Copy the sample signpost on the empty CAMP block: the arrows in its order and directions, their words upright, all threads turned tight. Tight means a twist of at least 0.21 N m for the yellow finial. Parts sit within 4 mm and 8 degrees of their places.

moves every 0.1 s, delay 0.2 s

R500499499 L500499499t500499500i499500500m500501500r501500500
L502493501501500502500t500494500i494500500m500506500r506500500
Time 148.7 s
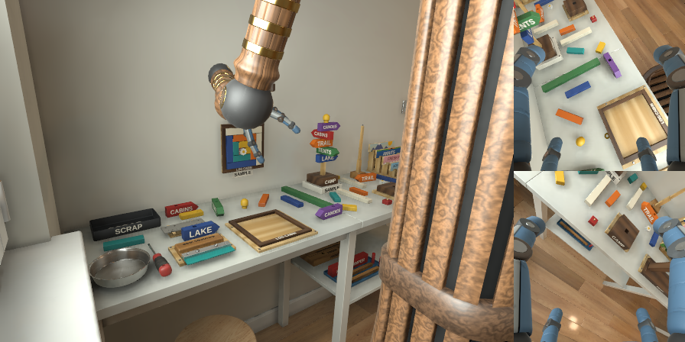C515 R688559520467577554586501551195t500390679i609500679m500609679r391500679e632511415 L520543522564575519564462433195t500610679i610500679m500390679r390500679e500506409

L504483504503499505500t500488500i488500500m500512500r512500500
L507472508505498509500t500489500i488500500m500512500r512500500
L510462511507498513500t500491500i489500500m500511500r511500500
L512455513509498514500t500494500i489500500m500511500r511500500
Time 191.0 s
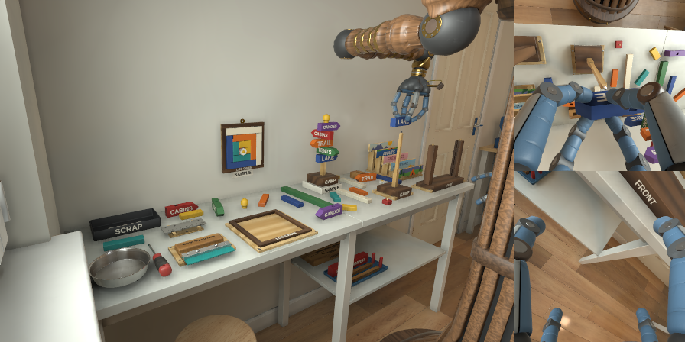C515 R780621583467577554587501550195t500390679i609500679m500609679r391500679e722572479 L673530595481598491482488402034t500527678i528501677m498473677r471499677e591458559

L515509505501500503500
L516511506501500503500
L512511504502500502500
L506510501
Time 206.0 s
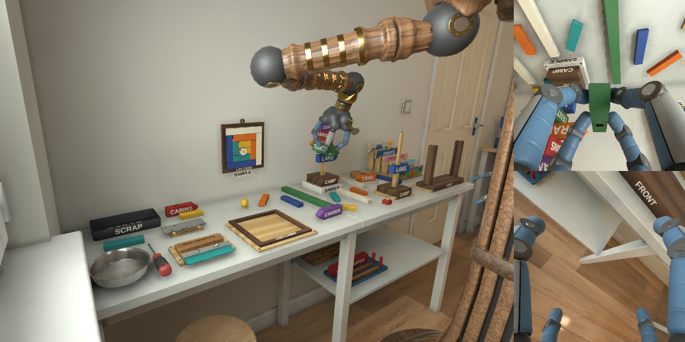C515 R779621583468577554587501550195t500390679i609500679m500609679r391500679e723573479 L581557566480590539465531411037t500529678i527499678m502473676r472501677e514485470

L551481515
L550482515500499500500
L550482514500498500500e533496560
L550482514e535476561
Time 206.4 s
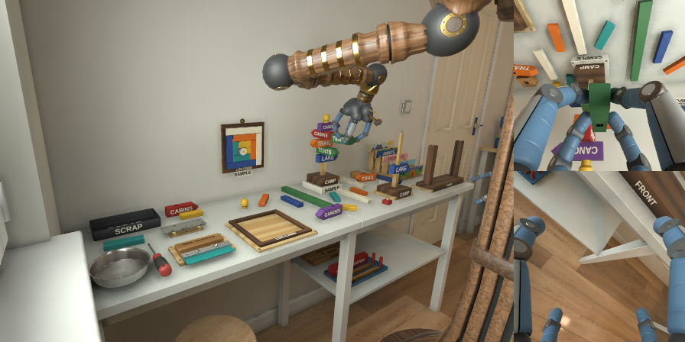C515 R779621583468577554587501550195t500390679i609500679m500609679r391500679e723573478 L606548574479590538468531410037t500529678i527499678m502473676r471501677e527487503

L550481514500499500500t501494497m495504498e535461558
L550481514500498500500t501494497e540463554
L550481514t501494497e542464548
L550481514500499500500t501494498e544465543
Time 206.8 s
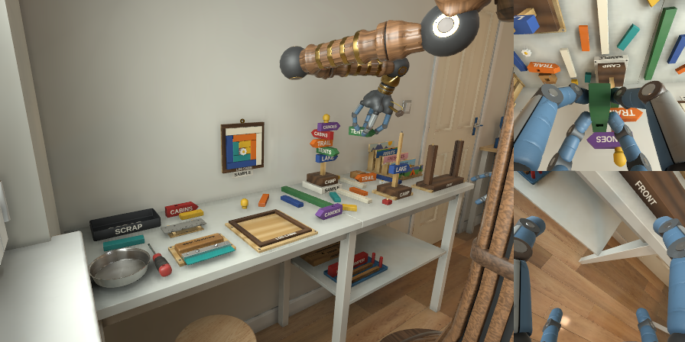C515 R779621583468577554587501550195t500390679i609500679m500609679r391500679e723573478 L628540581478590538471531409037t500529678i527499678m501473676r471501677e543474529

L549481514500499500500e546473538
L549481514500498499500e546470532
L549482514e548472528
L548487513501499499500e545488524
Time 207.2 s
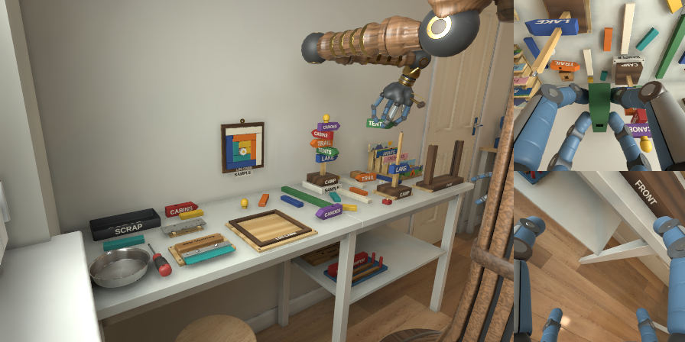C515 R779621583467577554587501550195t500390679i609500679m500609679r391500679e723573478 L650532587476590536473530408036t500529678i527499678m501473676r471501677e564460547

L544493512e543499520
L533499509
L522503506501500500500
L510503502
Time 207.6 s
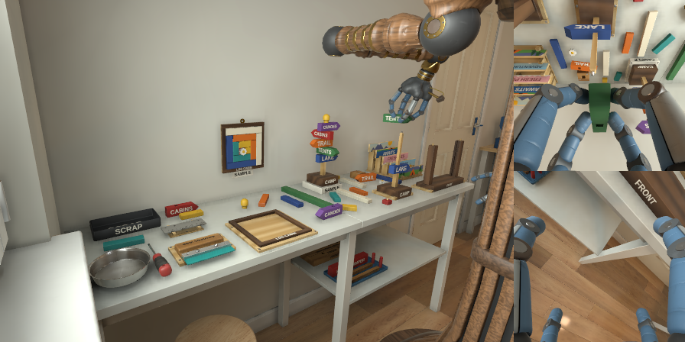C515 R780621583467577554587501550195t500390679i609500679m500609679r391500679e722573478 L669529593476590536474530408036t500529678i527499678m501473676r471501677e583457556

hold
hold
Lt501494497r504494498
hold
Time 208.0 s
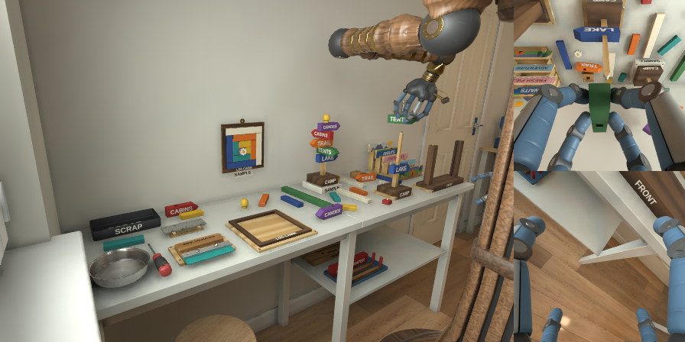C515 R779621583467577554587501550195t500390679i609500679m500609679r391500679e722573478 L672530594476590537475531408036t500529678i527499678m501473676r471501677e586458557

L499499498
L498500497
hold
hold
hold
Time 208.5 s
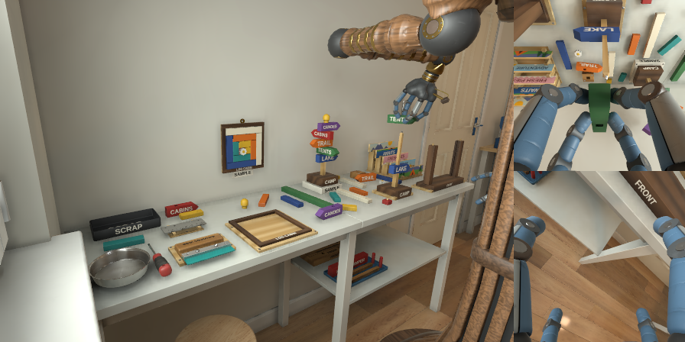C515 R780621583467577554587501550195t500390679i609500679m500609679r391500679e723573478 L671530594476590537475531408036t500529678i527498678m501472676r471501677e585458557

L503503489
L506508480501500501500e509503503
L507511476502499502500e512492504
L507512478502499502500e514484504
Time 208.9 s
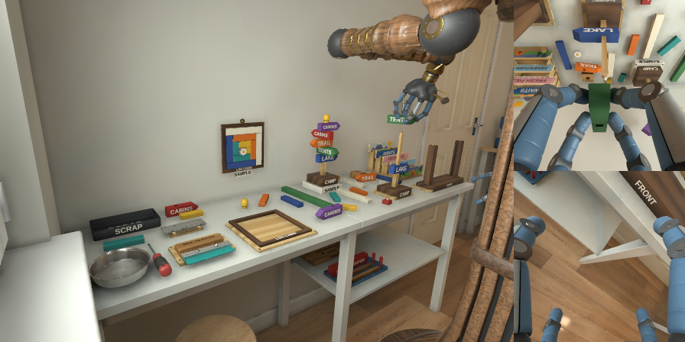C515 R779621583467577554587501550195t500390679i609500679m500609679r391500679e723573478 L672531591476590537474531408036t500529678i527498678m501472676r471501677e587459557

L504511484e512493503
Re500500501 L501510492e505502501
L499510497
L499510499
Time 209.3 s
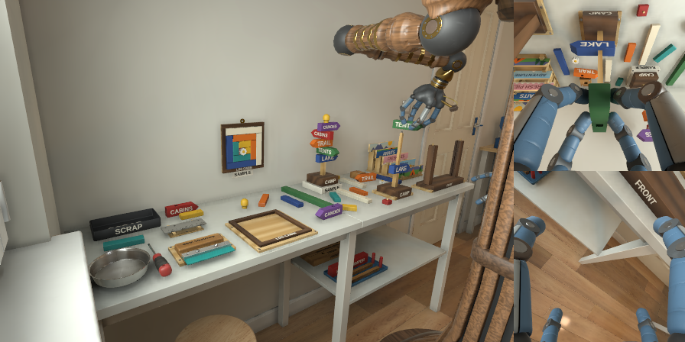C515 R780621583467577555587501550195t500390679i609500679m500609679r391500679e722572479 L675536584473588539474533409037t500529678i527498678m501472676r471501677e591455559

L499511499500500500500
L500515498
L500523497t501494498m494505498
L499530498e503515502
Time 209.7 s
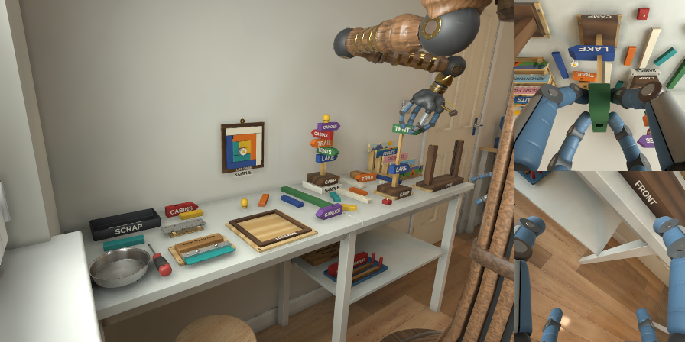C515 R779621583467577554587501550195t500390679i609500679m500609679r391500679e722573479 L674542584473588539475532409037t500529678i527498678m501472676r471501677e592459559

L499534498
L499534499
L499535498e504521500
L499535498e505519500
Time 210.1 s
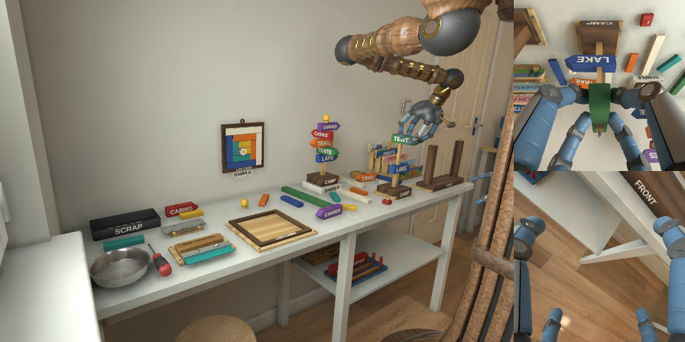C515 R780621583467577554587501550195t500390679i609500679m500609679r391500679e722573479 L675556583473588539474532409036t500529678i527498678m501472676r471501677e593467559

L499534498e503520499
L499531498e503521498
L499523498e503514499
L499514498
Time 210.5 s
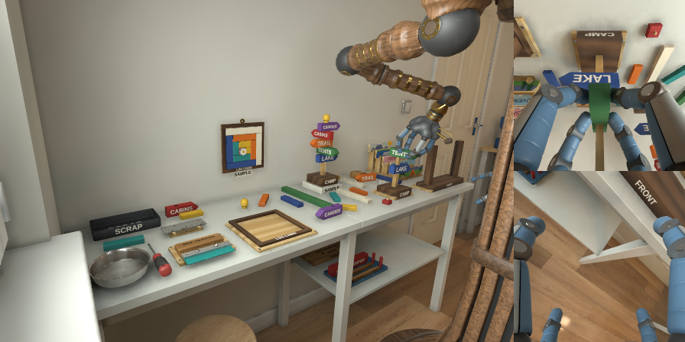C515 R780621583467577554587501550195t500390679i609500679m500609679r391500679e722572479 L674571583473588538475532409036t500529678i527498678m501472676r471501677e595476559

L500505498
hold
L499500499
hold
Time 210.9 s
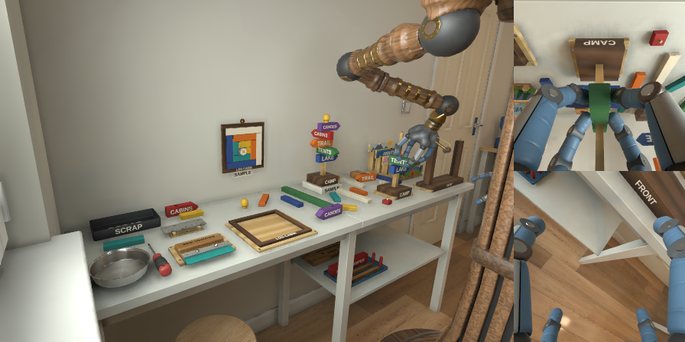C515 R779621583467577554587501550195t500390679i609500679m500609679r391500679e722573479 L674577583473588539474532409036t500529678i527498678m501472676r471501677e596478559

hold
hold
Lt501497498i496504498m497502499r502497499
Lt500499500i499500500m500501500r501500500
Lt500501500i501500500m500499500r499500500
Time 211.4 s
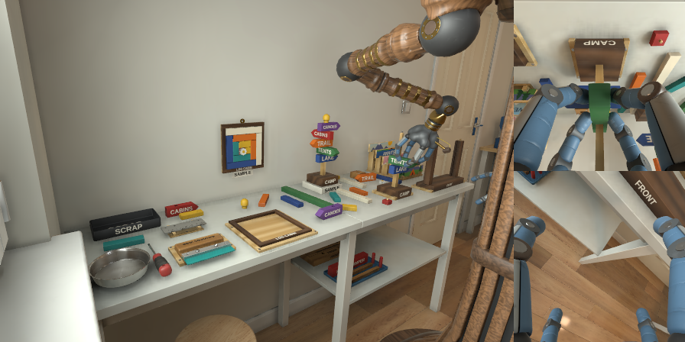C515 R779621583467577554587501550195t500390679i609500679m500609679r391500679e722573479 L674577583473588539474532409036t500529678i527498678m501472676r471501677e596478559

Lt500502500i502501500m500498500r498500500
Lt500503500i502501500m499497500r497499500
Lt500503500i503501500m499497500r497499500
Lt500510500i512502500m499490501r490499501
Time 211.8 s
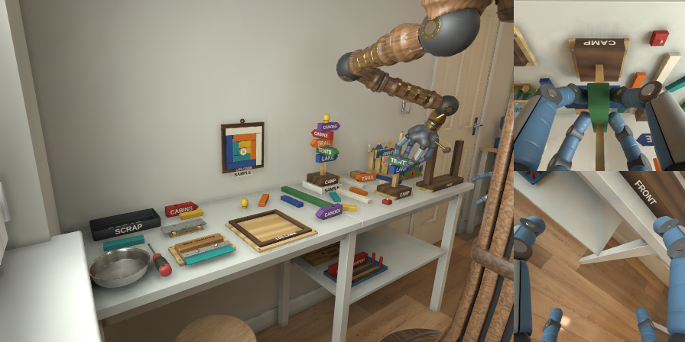C515 R780621583467577554587501550195t500390679i609500679m500609679r391500679e722573479 L674577583473588539474532409039t500530678i529497678m502471676r470502677e596478559

Lt500511500i512502500m499488501r489499501
Lm499491502r492499502
Li505501501r496500501
Lm500498501
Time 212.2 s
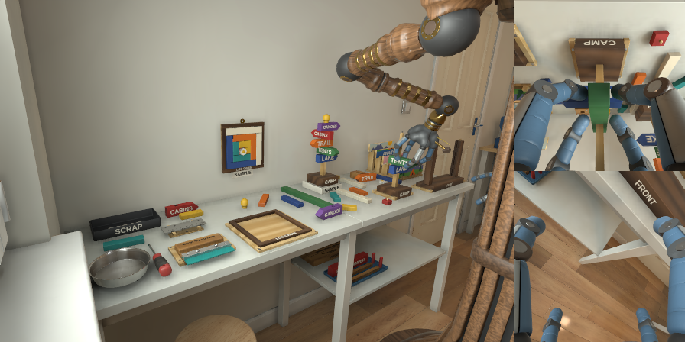C515 R779621583467577554587501550195t500390679i609500679m500609679r391500679e722573479 L674577583473588539474532409061t500541678i539499678m500461677r460500678e596478559

Lr499500500
L501494496
L504485491
L503476485
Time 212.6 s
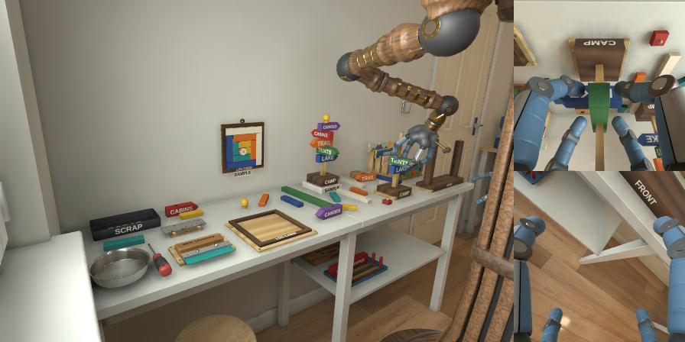C515 R779621583467577554587501550195t500390679i609500679m500609679r391500679e722573479 L674576583473588539474532409065t500543678i542500679m500458678r457500679e596478559

L497468479500500499500e491482500
L482468477500501498500
L465473479499502497500
L452480482498503498500e445480481
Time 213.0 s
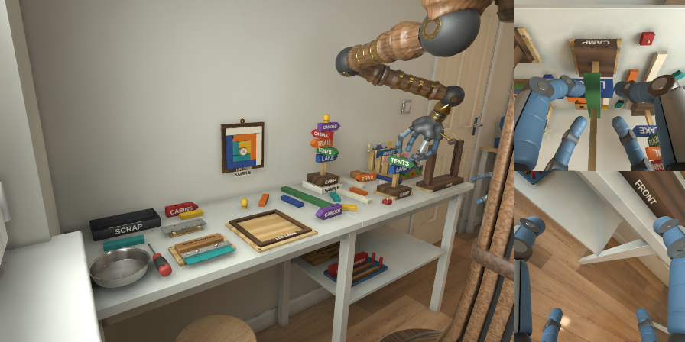C515 R780621583467577554587501550195t500390679i609500679m500609679r391500679e722573479 L674566576475589539474533409066t500543678i542500679m500458679r457500679e594474559

Re501498500 L448484486498505498500e442478475
L452491497497511501500e447478473
L460502513495519504500e457477475
L471513526494524507500e473480483
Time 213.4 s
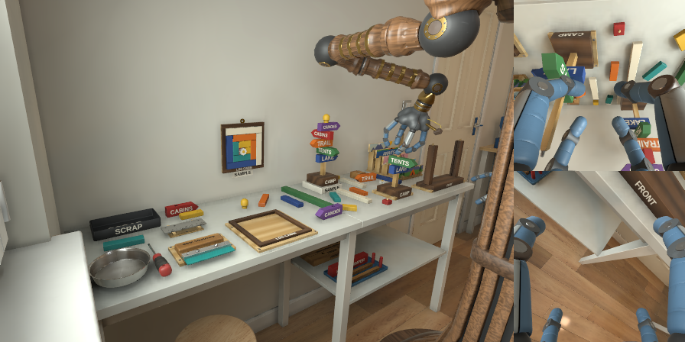C515 R779621583467577555586501550195t500390679i609500679m500609679r391500679e723573479 L652557571481590539466531411066t500543678i542500679m500458679r457500679e566462548

L481519534495526509500e490485493
L490522538495526509500e502490501
L495523539496526509500e510495506
L497524539496526509500e514497509
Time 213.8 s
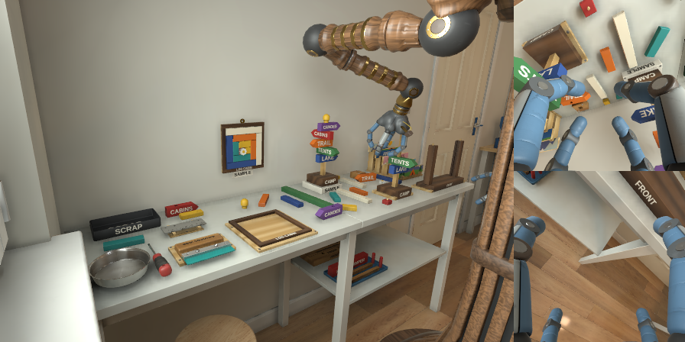C515 R779621583467577554587501550195t500390679i609500679m500609679r391500679e723573478 L643566585485592537432518429066t500543678i542500679m500458679r457500679e561456544

L498525540496527509500e519500511
L499525541496527509500e521501512
L501524541496526509500e523504513
L503523542497526509500e524507513
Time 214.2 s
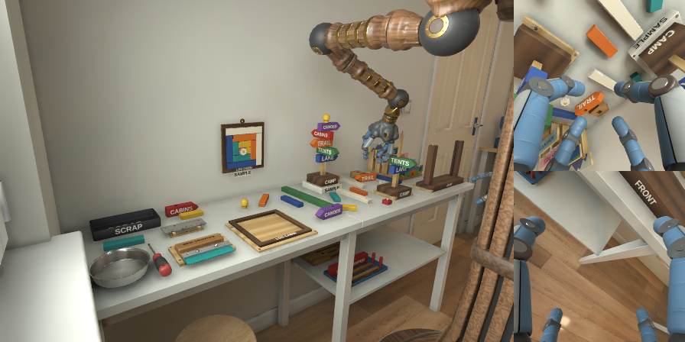C515 R779621583467577554587501550195t500390679i609500679m500609679r391500679e723573478 L642576601487592537410504457066t500543678i542500679m500458679r457500679e566455548

L505523542497526509500e528511514
L508521543496526509500e530515514
Re500498500 L513519545496526509500e528527512
L517520542497523508500e530533511
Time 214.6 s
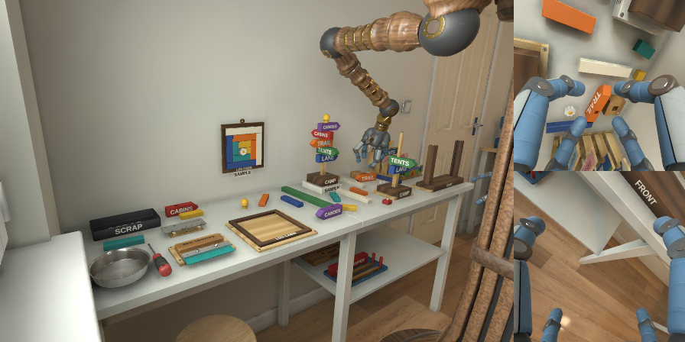C515 R779621583467577554587501550195t500390679i609500679m500609679r391500679e723572478 L644587623488593535401487501066t500543678i542500679m500458679r457500679e581459555

L517524537497519507500e534532510
L513524527499514505500e527530506
L507522514500507502500e512531500
L501515503e501525497
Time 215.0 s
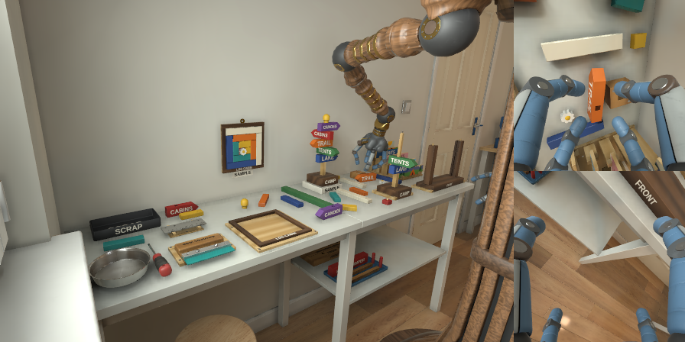C515 R780621583467577554587501550195t500390679i609500679m500609679r391500679e722573478 L651597639489594533407478530066t500543678i542500679m500458679r457500679e594472559

L499507498501500500500
hold
hold
hold
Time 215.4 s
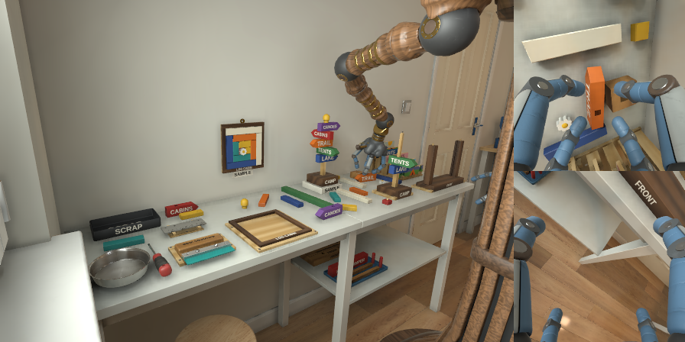C515 R779621583467577554587501550195t500390679i609500679m500609679r391500679e722573478 L651602641489593534408477532066t500543678i542500679m500458679r457500679e594478558

hold
L503507501t500498500i497500500m500502500r503500500
L505514504t500499500i497500499r503500499
L504518503500499500500t500496499i492500498m500507498r507500498
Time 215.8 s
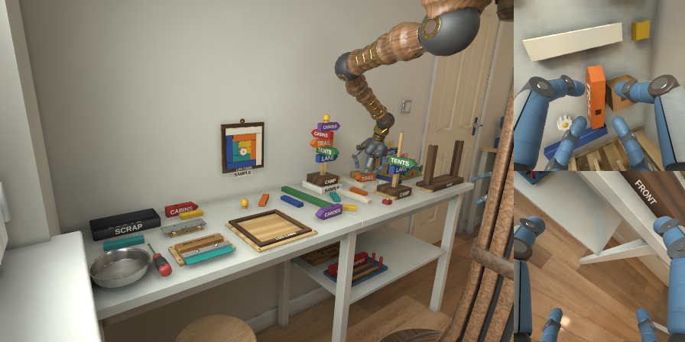C515 R780621583467577554587501550195t500390679i609500679m500609679r391500679e723573478 L652603641489593534408477532065t500543678i542500679m500458679r458500679e595479559

L500517502t500501500i499500500m500499500r501500500
L499515500t500498499i496500499m500503499r503500499
L498510501t500500501i503500501m500498501r498500501
L499505499t500499500i499500500m500502500r501500500
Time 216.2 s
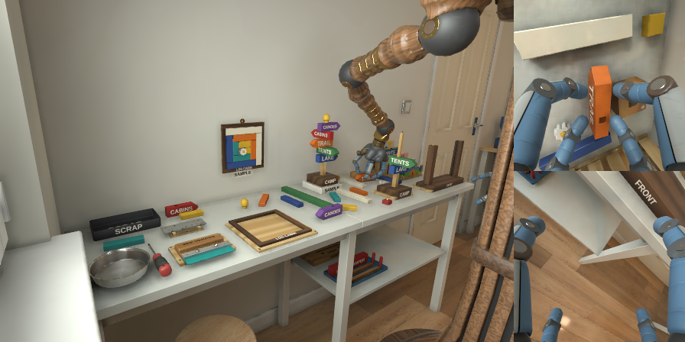C515 R780621583467577554587501550195t500390679i609500679m500609679r391500679e722573478 L652611643488593534408477531061t500541678i537500678m500461678r462500678e599486558

Lt500497499i495500498m500506498r506500498
Lt500493498i490500497m500510497r511500497
Lt500500501i503500501m500498501r498500501
hold
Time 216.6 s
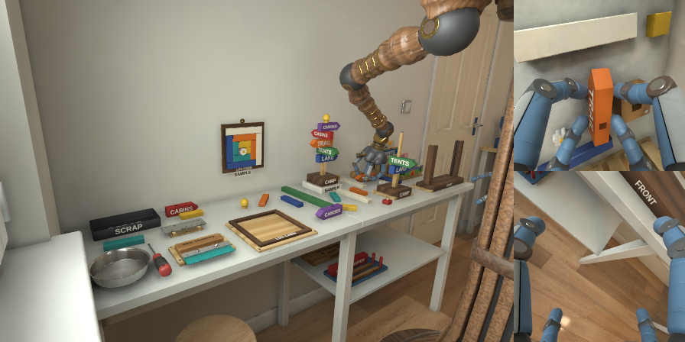C515 R779621583467577554587501550195t500390679i609500679m500609679r391500679e722573478 L652612643488593534408477531052t500537677i533500677m500466676r466500677e599487558

Lm500492503r491499503
Lt500498500i499500501m500501501r501500501
Lt500495500i496500500m500504500r504500500
Li495500500m500505500r506500500
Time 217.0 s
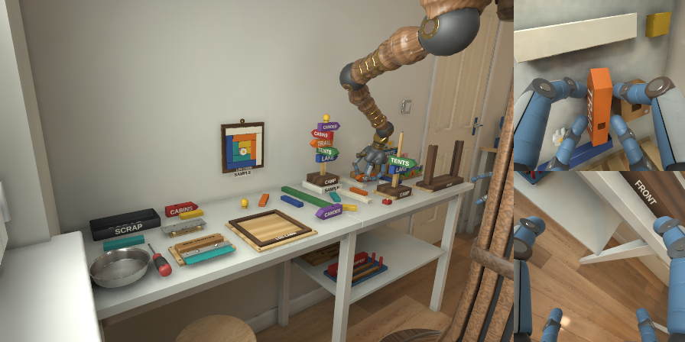C515 R779621583467577554587501550195t500390679i609500679m500609679r391500679e722573478 L652612643488593534408477531058t500539679i538500679m500461679r461500679e599487558

Lt500496500i495500500m500505500r506500500
Lt500495500i495500500m500505500r505500500
Lt500495500i495500500m500505500r506500500
Lt500501500i500500499m500501500r506500500
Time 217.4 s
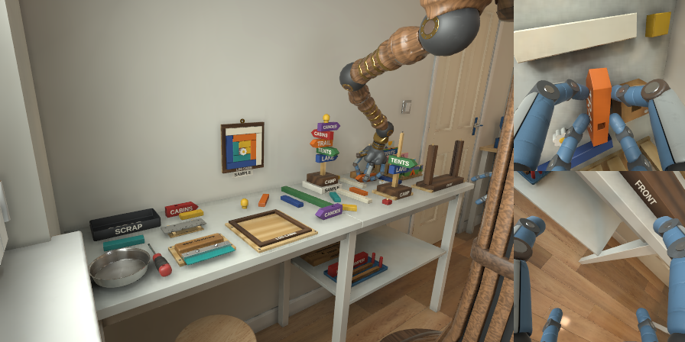C515 R779621583467577554587501550195t500390679i609500679m500609679r391500679e722573478 L652612643488593534408477531047t500533679i533500679m500467679r468500679e599487558

Lt500499499i496500498m499503498r504500498
Lt500495497i492501496m499507496r506499496
Lt500492497i488500496m499511495r510499494
L499497499i490501496
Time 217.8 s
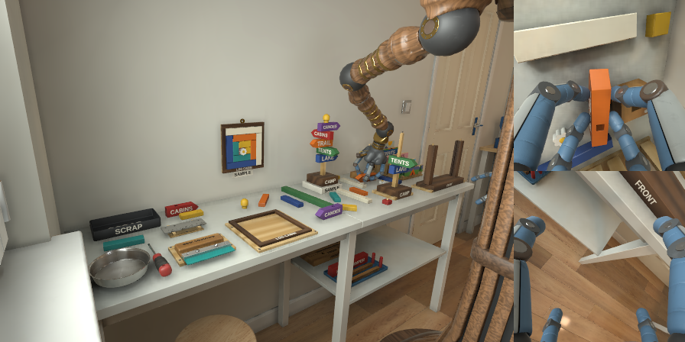C515 R779621583467577554587501550195t500390679i609500679m500609679r391500679e722573478 L652612643488593534408477531042t500531678i530499678m501470678r472501678e599487558

L499488499i492502497e498492501
L500477498i493504497m497507497e495482502
L500464496500500499500r507497497e490475503
L500455491499499499500m496506498r507496497e483470500
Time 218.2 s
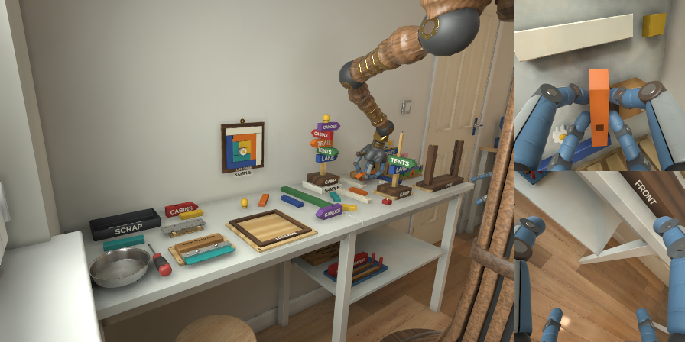C515 R779621583467577554587501550195t500390679i609500679m500609679r391500679e722573478 L652607643488593534408477531036t500529678i527498677m502473677r473502677e598483559

L500450484497498498500e481468499
L501451477495498497500e480466497
L502452473494498497500i493505497
L502453472494497497500
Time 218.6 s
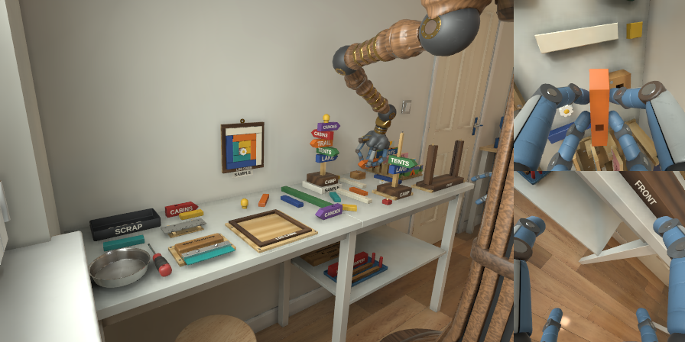C515 R779621583467577554587501550195t500390679i609500679m500609679r391500679e722573478 L652590638490594532407480530037t500529678i527498677m502473677r473502677e592472558

L502454471494497497500e482472493
L502454471494497497500i493506497m495506497r507495497e484469492
L502453470493497497500e486471492
L502452471493497497500e486473491
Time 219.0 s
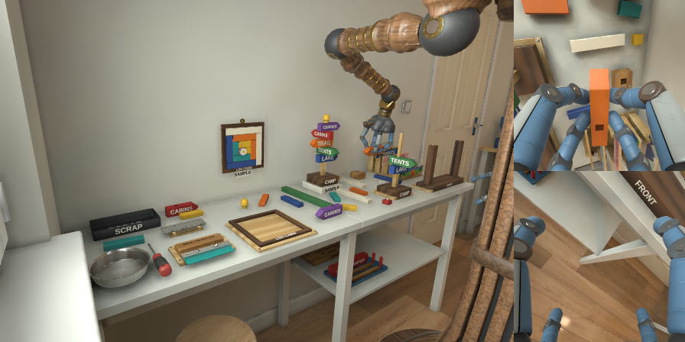C515 R779621583467577554586501550195t500390679i609500679m500609679r391500679e723573478 L654570626493597524405486527037t500529678i527498677m502473677r473502677e582458556

L502453471493497497500e486475490
L502454470493497497500i493507497m494506498r507494498e488476490
L502454471494497497500e488476489
L502455470494497497500e488477488
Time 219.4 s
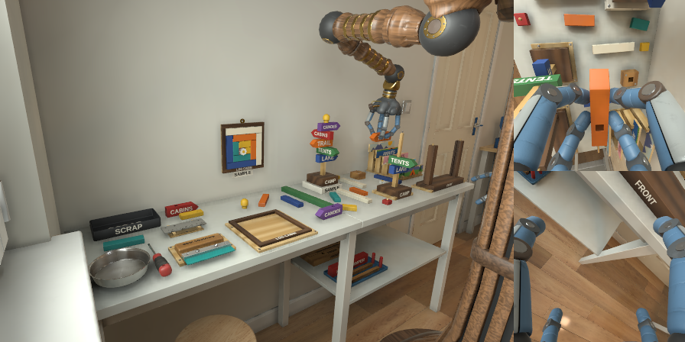C515 R779621583467577554587501550195t500390679i609500679m500609679r391500679e723573478 L655547612497599515403493523037t500529678i527498677m502473677r473502677e574442550

L503461467494497498500e490480489
L503471465495497498500e491484490
L503486470496499498500i493508497r507493496e493491493
L501498477
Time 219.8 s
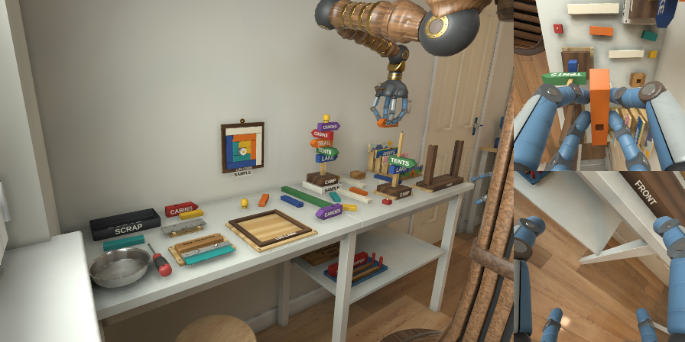C515 R779621583467577554587501550195t500390679i609500679m500609679r391500679e723573478 L656531598499600508402498519037t500529678i527498677m502473678r473502678e569432544

L501502487
Lm493506497
hold
hold
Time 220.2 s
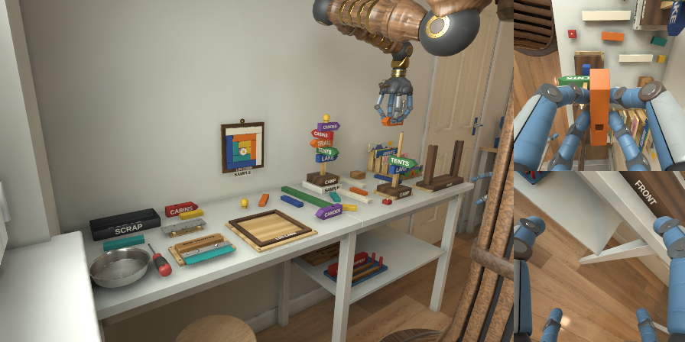C515 R779621583467577554587501550195t500390679i609500679m500609679r391500679e723573478 L657531593500600506402499519037t500529678i527499677m502473677r473502677e567431543

L506502492
L513506487500500501500
L516509486
L515509489501501501500
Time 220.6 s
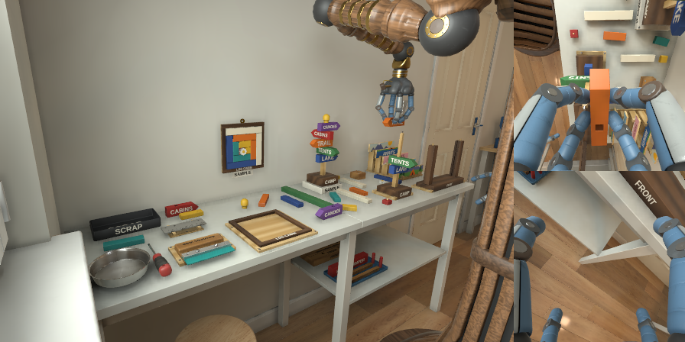C515 R779621583467577554587501550195t500390679i609500679m500609679r391500679e723573478 L659533590500600505402499519037t500529678i527499677m502473677r473502677e569432544

L508509493e506501504
L503509495
L500509497
L499509498
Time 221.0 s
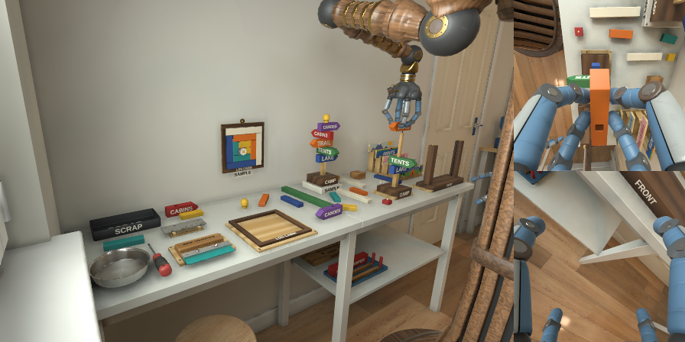C515 R780621583467577554587501550195t500390679i609500679m500609679r391500679e723573478 L664536587499600506402497520037t500529678i527499677m502473677r473502677e572432547

L499511499
L499515499
L499522498e501513504
L499528498e502516505
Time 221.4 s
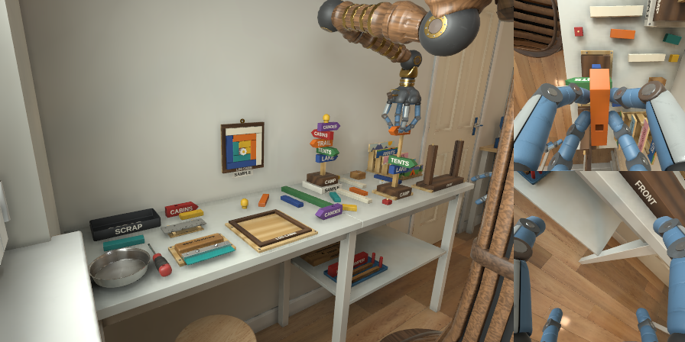C515 R779621583467577554587501550195t500390679i609500679m500609679r391500679e723573478 L664543587499600506402498520037t500529678i527499677m502473677r473502677e573437548

L500532498e503520506
L499533499e503521506
L499531499e502520505
L499528499e502519504
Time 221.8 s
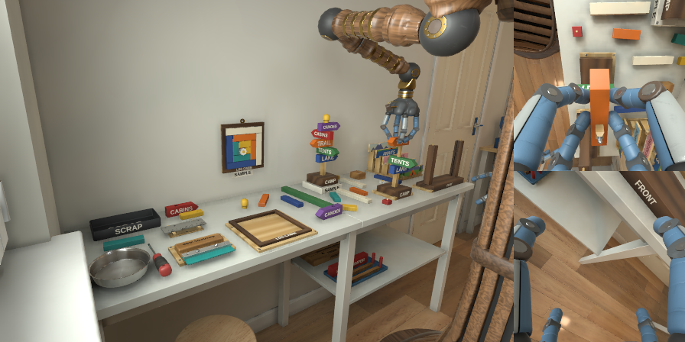C515 R780621583467577554587501550195t500390679i609500679m500609679r391500679e723573478 L664555587499600506402498520037t500529678i527499677m502473677r473502677e574442550

L499521498e502515503
L499512498e502510502
L500505498e501504501
hold
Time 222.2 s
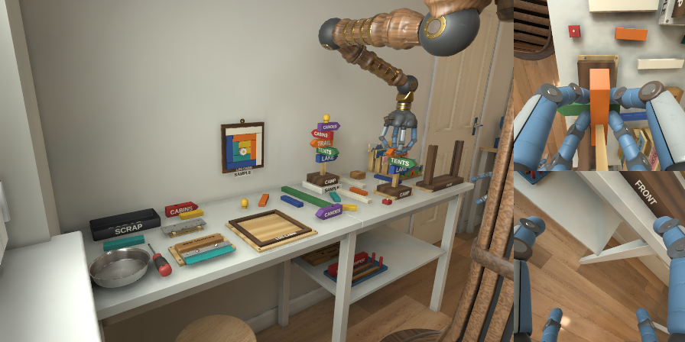C515 R779621583467577554587501550195t500390679i609500679m500609679r391500679e723573478 L663566587499600506402498520037t500529678i527499677m502473677r473502677e575451552

Lt500494497m492506497r505493498
hold
Lt500496498i495504497m496505498r504496498
Lt500499499i498502499m498502499r502498499
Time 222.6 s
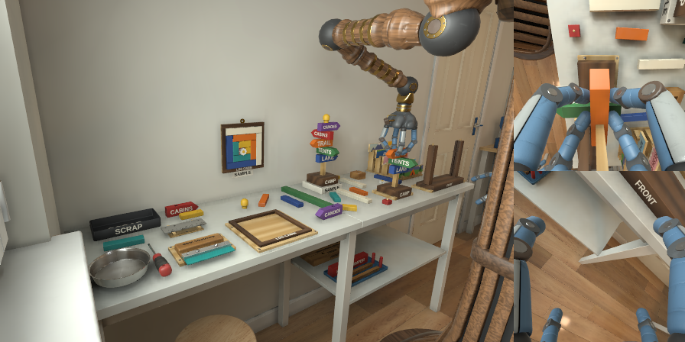C515 R779621583467577554587501550195t500390679i609500679m500609679r391500679e723573478 L663567587499600506402498520037t500529677i527499677m502473677r473502677e576451552

Lt500501500i501500500m500499500r499500500
Lt500502500i501501500
Lt500502500i502501500m500498500r498499500
Lt500502500i502501500m499497500r498499500
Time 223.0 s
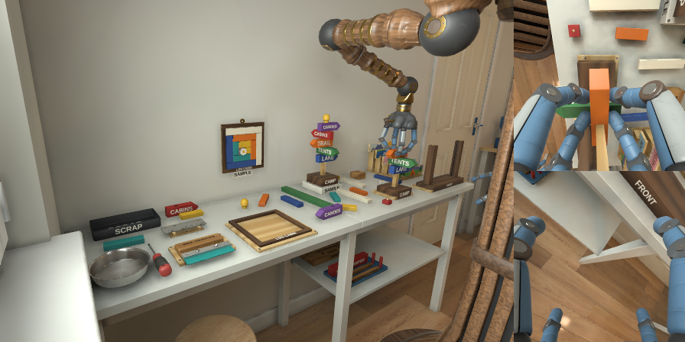C515 R779621583467577554587501550195t500390679i609500679m500609679r391500679e723573478 L663567587499600506402498520039t500530678i528498677m502472677r472503678e576451552

Lt500506500i507501500m499493500r493499500
Lt500509501i511501501m498490501r489499501
Lt500507501i509501501r490499501
Lm499494501r494499501
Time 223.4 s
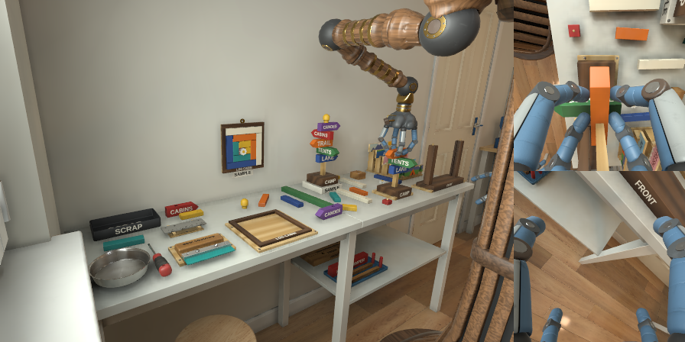C515 R779621583467577554587501550195t500390679i609500679m500609679r391500679e723573478 L663567587499600506402498520052t500537678i535499678m501465678r466502678e576451552

L499498498
L499488498t500501500
L496478498500499500500
L484475494501497500500e484480489
